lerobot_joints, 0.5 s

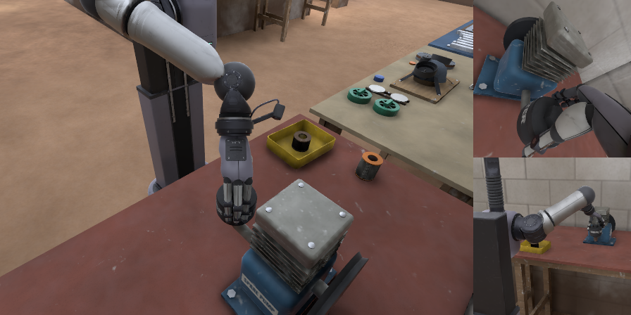R joints 125 42 37 80 82 56 -100, 617 -312 141, 0 0 -100, 76 -65 0, 81, tips 13 -10 103, 17 88 104, 4 90 105, -10 90 102. Torso joints 768. Camera 841 -561 532, -52 54 -66, 69 72 5
{"j1.pos": 124.7, "j2.pos": 41.8, "j3.pos": 36.8, "j4.pos": 80.5, "j5.pos": 82.1, "j6.pos": 56.1, "j7.pos": -99.8, "grip.pos": 100, "thumb_x.pos": 12.9, "thumb_y.pos": -10.4, "thumb_z.pos": 103.1, "index_x.pos": 17.4, "index_y.pos": 88.4, "index_z.pos": 104.5, "middle_x.pos": 3.7, "middle_y.pos": 89.9, "middle_z.pos": 105.1, "ring_x.pos": -10.4, "ring_y.pos": 89.9, "ring_z.pos": 102.1, "t1.pos": 768.4}

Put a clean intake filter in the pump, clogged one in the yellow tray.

{"j1.pos": 124.6, "j2.pos": 41.8, "j3.pos": 36.7, "j4.pos": 80.4, "j5.pos": 82.1, "j6.pos": 56.1, "j7.pos": -99.4, "grip.pos": 92, "thumb_x.pos": 12.9, "thumb_y.pos": -4.4, "thumb_z.pos": 104.1, "index_x.pos": 17.4, "index_y.pos": 82.8, "index_z.pos": 105.2, "middle_x.pos": 3.7, "middle_y.pos": 85.4, "middle_z.pos": 105.1, "ring_x.pos": -10.4, "ring_y.pos": 84.4, "ring_z.pos": 102.1, "t1.pos": 768.4}
